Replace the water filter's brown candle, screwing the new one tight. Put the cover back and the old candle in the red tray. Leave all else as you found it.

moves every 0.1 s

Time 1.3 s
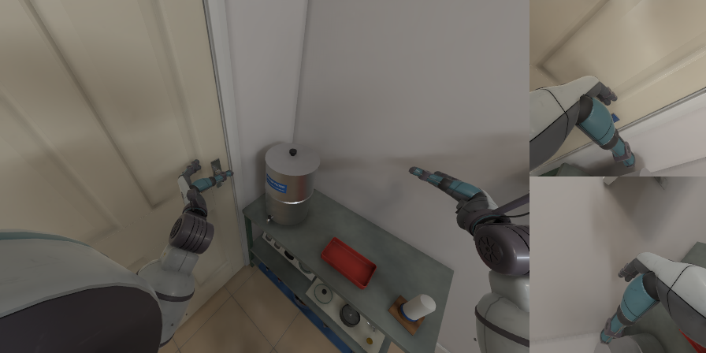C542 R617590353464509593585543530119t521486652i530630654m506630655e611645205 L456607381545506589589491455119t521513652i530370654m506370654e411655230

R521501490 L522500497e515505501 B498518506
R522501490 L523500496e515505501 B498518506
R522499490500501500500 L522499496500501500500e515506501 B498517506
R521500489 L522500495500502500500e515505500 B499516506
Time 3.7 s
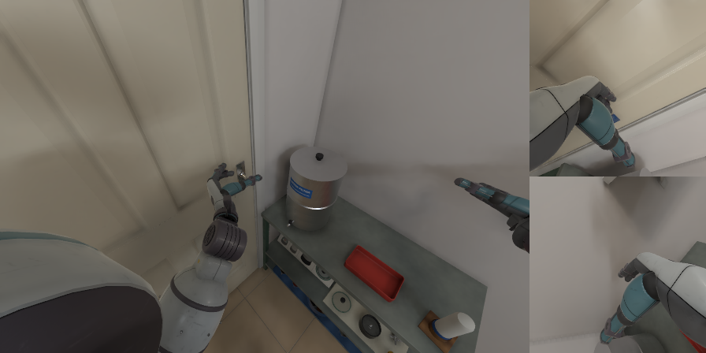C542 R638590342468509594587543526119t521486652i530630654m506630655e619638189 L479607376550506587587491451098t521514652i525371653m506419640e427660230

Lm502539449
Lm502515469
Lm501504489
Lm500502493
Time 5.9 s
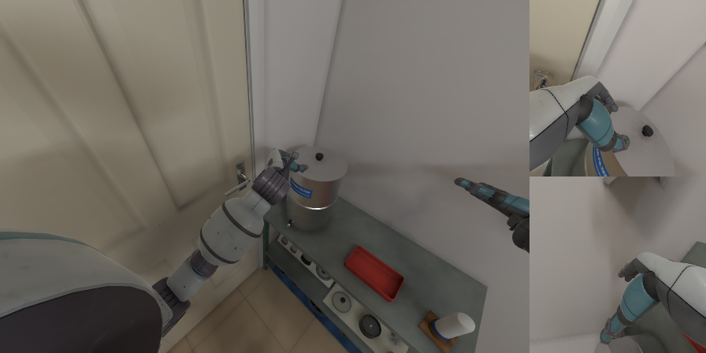C542 R638590342468509594587543525119t521486652i530630654m506630655e619638189 L531613401573545552558501418040t522485653i522403654m508446593e432653293

L531503516495508506500t500499500i499500500m501500500
L518501509497505504500t500496500m500500501
L508501503
L501499500500501500500i500498500
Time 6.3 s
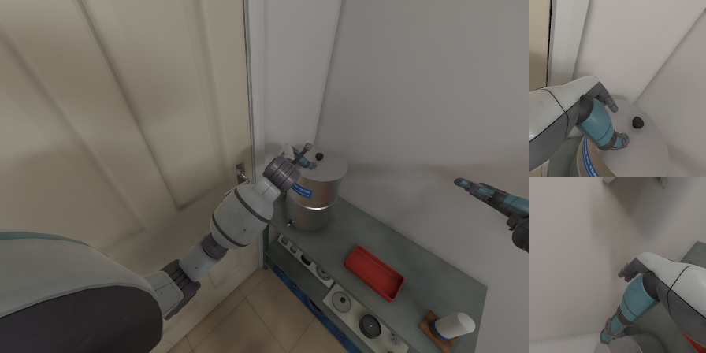C542 R638590342468509594587543525119t521486652i530630654m506630655e618638189 L541615406573554542550501413036t522481653i521404654m508446593e436650302

hold
hold
L511503507t500497500i500503500
L521506514t500495500i500505500
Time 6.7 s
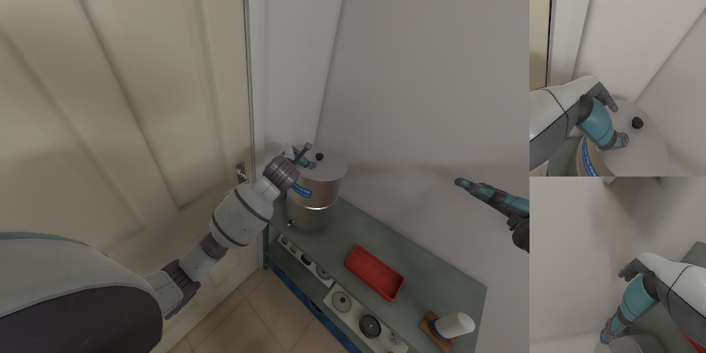C542 R638590342468509594587543525119t521486652i530630654m506630655e619638189 L541614406573553542549500413035t521480653i521404654m508446593e438649302

L527507518t500495500e523496512
L525507517t500496500i501504500e520495512
L521504513t500496500i501504500
L516503510t500496500i501504500
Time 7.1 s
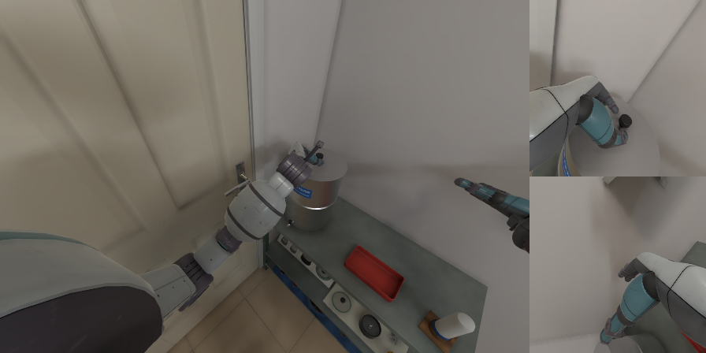C542 R638590342468509594587543525119t521486652i530630654m506630655e618638189 L553617413574554542549500413026t522474653i522410655m508446593e446648306

L512502508t500496500i500504500
L510502506t500496500i500504500
L507501503t500496500i500504500
Lt499495500i500504500
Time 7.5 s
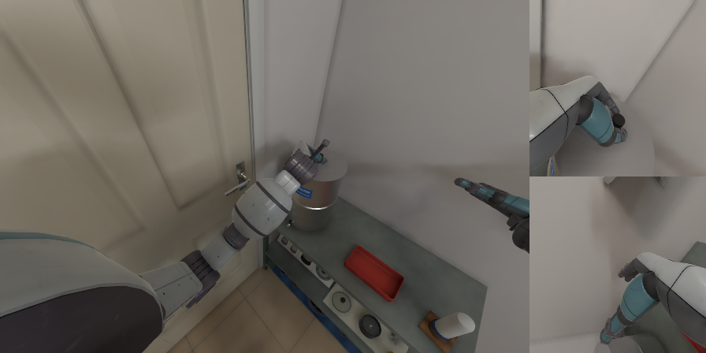C542 R638590342468509594587543525119t521486652i530630654m506630655e619638189 L557618416573553542549500413019t522470653i523415655m508446593e450647308

L500500500t499495500i500504500
Lt500495500i500504500
Lt500499500i500504500
Lt501494498i501505499m500500499
Lt502483495i503515496m500500496
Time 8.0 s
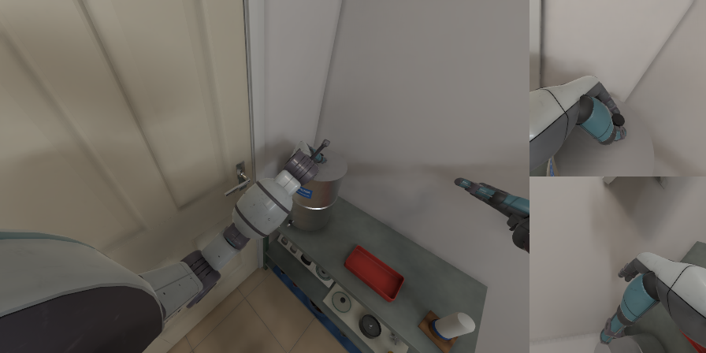C542 R638590342468509594587543526119t521486652i530630654m506630655e619638189 L557618416574553542549500413014t521466654i523418655m508446593e450647308

Lt503472491i504525491
Lt503470490i504528490m500500496
Lm500500496
Li505528490m500500496
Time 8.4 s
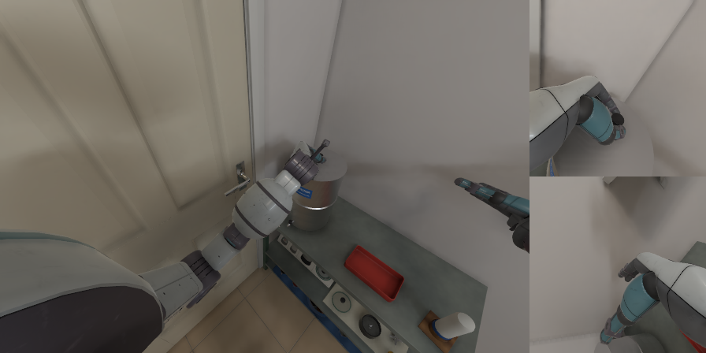C542 R638590342468509594587543526119t521486652i530630654m506630655e619638189 L557618416574553542549500413011t521464653i523419654m508445588e450647308

Lm500500496
Lm500500496
L500501500
Lm500500496
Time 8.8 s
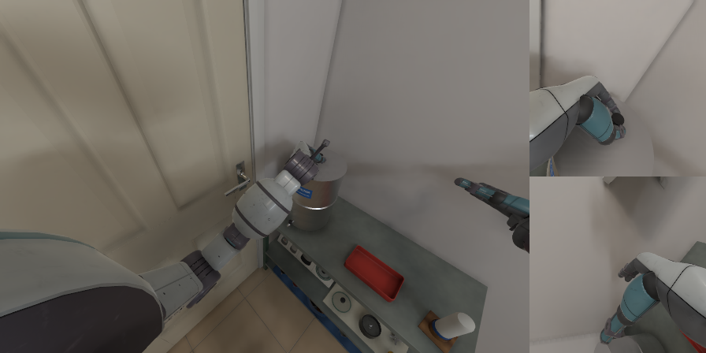C542 R638590342468509594587543526119t521486652i530630654m506630655e619638189 L557618416574553542549500413011t521463653i524419654m509445583e450647308

hold
hold
Rt500503501i500497501m500497500 L500492500m500499498
Rt500506501i500493501m500493500 L501482499
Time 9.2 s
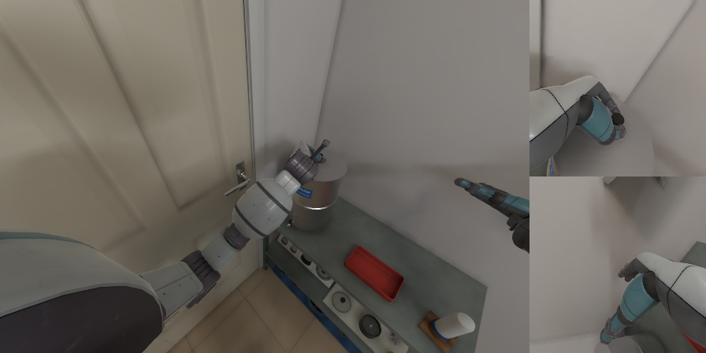C542 R638590342468509594587543525119t521487652i530629654m506630654e619638189 L557618416573554542549500413011t521463653i524419654m509445580e451647308

Rt500510501i500490501m500490500 L509470497500501500500e510491514
Rt500511500i500490500m500489500 L519468493500502500500e517489516
Rt500510500i500491500m500489500 L535476487500503500500e517486520
Rt500510500i500491500m500489500 L547491483500505501500e514485521
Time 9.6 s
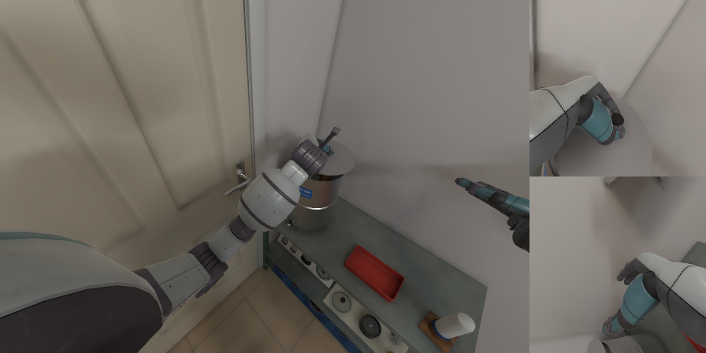C542 R638590342468509594587543525095t522500653i530616655m506616654e619638189 L564607413575553540547500412011t520463653i524419654m509444578e456643314

Rt500506500i500491500m500495500 L552498482500505501500e510481526
Rt500506500i500497500m500495500 L552499482500505500500t506471490e515482522
Rt500504500i500497500m500496500 L552500481500505499500e516481522
Rt500507500i500497500m500497500 L553500480500506500500e516478524
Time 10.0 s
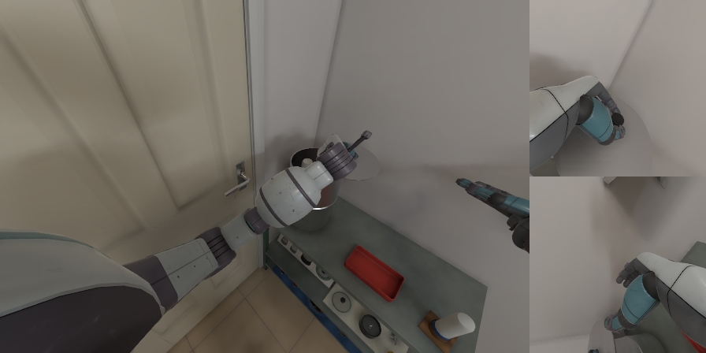C542 R638590342468509594587543525080t522508653i530608655m506608654e619638189 L586607405577554535541500409011t520463653i524419654m509444578e462636323

Rt500501500i500500499 L552501481500506500500e518477522
Rt500501500i500500499m500499500 L551503482500506500500e526485511
Rt500499500i500499500 L548515483499506500500e527495498
R499501501499499499500i500499500 L542527485499505500500e523503491
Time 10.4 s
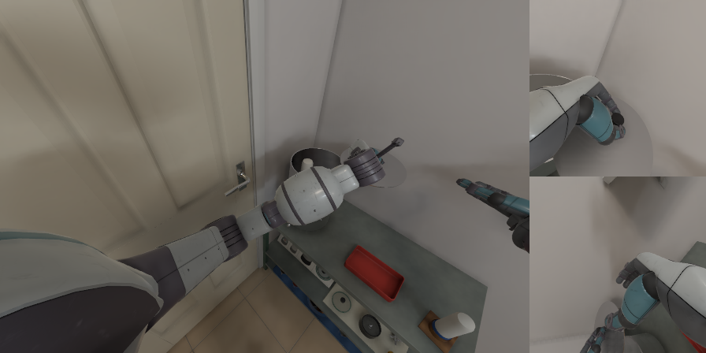C542 R638590342468509594587543525076t522510653i530607654m506607655e619638189 L606609398579554529534500406011t521463653i524419654m509444578e472630328

R491497508497496495500 L530539489500505499500e511508488
R482496517493492490500 L517549493500504499500e501513486
R476496524491490487500 L506556498500503500500e493515485
R475496525490489486500 L501556501500502500500e491514485
